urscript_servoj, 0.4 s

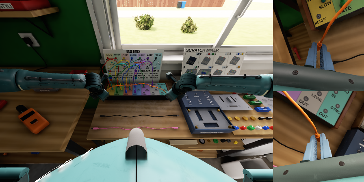R joints 90 51 -109 113 58 -59 29, 494 -200 119, 43 6 -90, 64 -72 25, 9. L joints 93 44 -114 111 57 -71 41, 495 218 114, 40 17 -90, -50 -78 -37, 9. Torso joints 371. Base. Head 0 46. Camera 110 0 560, 70 0 -72, 0 -100 0
servoj([1.5746, 0.8922, -1.9097, 1.9741, 1.0149, -1.0348, 0.5059]) # right
rq_move(233) # right
servoj([1.6234, 0.7741, -1.9822, 1.9325, 0.9972, -1.2440, 0.7123]) # left
rq_move(233) # left
set_torso([0.371])
set_base([0.000, 0.000, 0.0000])
set_head([-0.0011, 0.8017])

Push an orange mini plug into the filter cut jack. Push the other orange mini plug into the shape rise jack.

servoj([1.4697, 1.0064, -1.8388, 2.0940, 0.7351, -0.9293, 0.8521]) # right
rq_move(255) # right
servoj([1.5650, 0.8551, -1.9374, 2.0528, 0.7716, -1.2284, 1.0551]) # left
rq_move(254) # left
set_head([-0.0008, 0.8000])
